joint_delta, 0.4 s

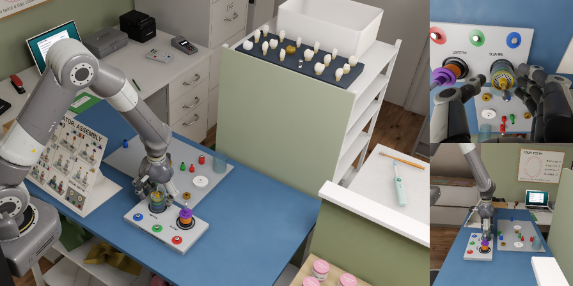R joints 30 32 4 119 -7 33 -118, 487 -201 83, 4 3 -100, 14 99 4, 66, tips 0 -45 176, 30 42 178, 0 45 179, -30 42 178. Torso joints 870. Base. Camera -502 -842 1274, 71 31 -63, 44 -90 4

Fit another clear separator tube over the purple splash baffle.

R501477502501493526494499t500499500i500501500m500499499r500501500 B500500500
